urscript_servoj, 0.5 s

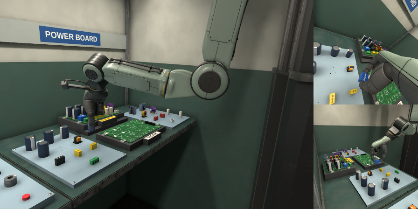R joints -4 0 99 -32 -79 59, 548 -62 90, 1 0 -100, 58 -82 1, 14, tips 20 34 148, 21 79 150, 8 54 76, -14 52 67. Torso joints 788. Camera 93 596 370, 27 -93 -24, -96 -29 4
servoj([-0.0709, -0.0010, 1.7275, -0.5527, -1.3764, 1.0372])
rq_move(225)
set_thumb([0.020, 0.034, 0.148])
set_index([0.021, 0.079, 0.150])
set_middle([0.008, 0.054, 0.076])
set_ring([-0.014, 0.052, 0.067])
set_torso([0.788])

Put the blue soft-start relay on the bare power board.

servoj([-0.0325, -0.0366, 1.7433, -0.6349, -1.5556, 1.3205])
rq_move(255)
set_thumb([0.021, 0.051, 0.144])
set_index([0.023, 0.062, 0.145])
